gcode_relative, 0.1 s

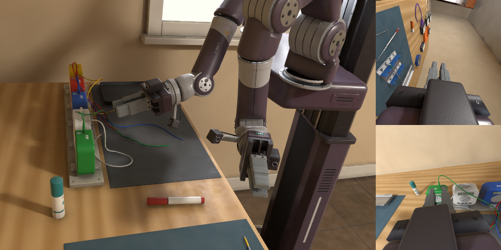R 510 171 157, 93 32 -20, 32 -95 0, 18. L 257 503 181, 20 98 -1, 1 1 100, 10. Camera 511 1018 602, -18 -85 -49, -98 14 11

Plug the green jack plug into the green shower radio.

T1 G91 G1 X-6.0 Y-2.0 Z3.8
T2 G91 G1 X-0.3 Y-0.2 Z0.2 A0.0 B0.0 C0.0 S9.8
